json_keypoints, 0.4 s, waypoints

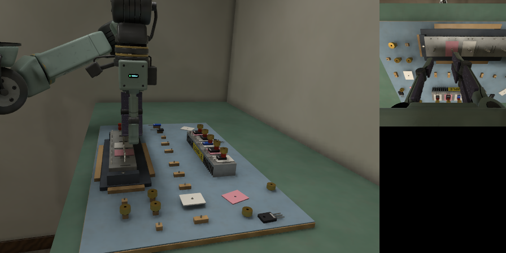R 445 -289 111, 0 0 -100, 37 93 0, 42. Base. Camera 214 -783 292, 58 76 -29, 80 -60 5
{"arm": {"points": [445.5, -288.9, 231.1, 433.5, -317.3, 111.1, 456.4, -260.2, 111.1]}, "base": [0.0, 0.0, 0.000]}

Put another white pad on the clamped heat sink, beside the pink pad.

{"arm": {"points": [467.2, -379.8, 217.8, 455.4, -407.9, 97.7, 478.4, -350.7, 98.0]}, "base": [-0.2, 0.0, 0.000]}
